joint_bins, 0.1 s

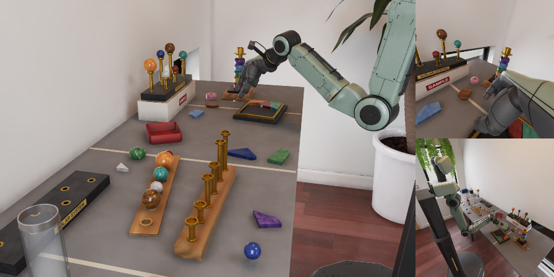R joints 32 1 123 -12 -77 51, 524 -289 84, 45 5 -89, 23 -97 7, 31, tips 20 21 148, 20 91 150, 8 52 89, -13 48 80. Torso joints 655. Base. Camera 431 1057 452, 14 -91 -38, -99 -16 0

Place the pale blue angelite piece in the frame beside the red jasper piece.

128 137 118 143 127 107 69 128 128 128 128 128 128 128 128 128 128 128 128 128 128 128 128
